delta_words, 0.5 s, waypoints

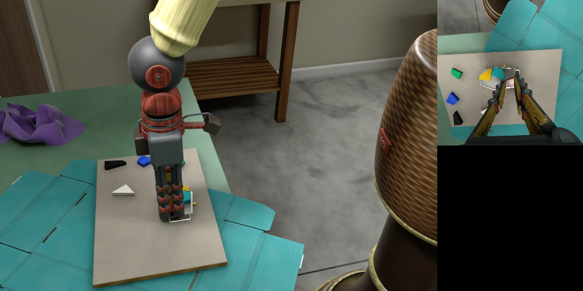R -87 541 531, 0 100 -1, 20 -1 -98, 20. Camera 584, 0 61 79, 100 0 0

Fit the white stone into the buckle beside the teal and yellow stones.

R right 0 tipaway 0 open 15
